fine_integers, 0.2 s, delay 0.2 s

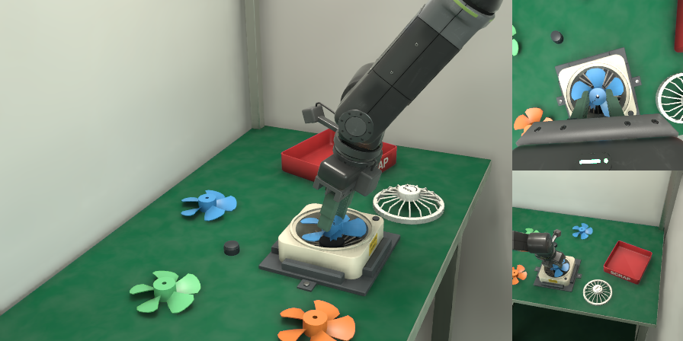R 528 -77 69, 29 -5 -96, -17 -99 0, 31. Camera 189 752 584, 45 -78 -43, -88 -47 -5
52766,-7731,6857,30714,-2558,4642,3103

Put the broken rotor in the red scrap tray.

53247,-9048,10218,30681,-2955,4610,2123
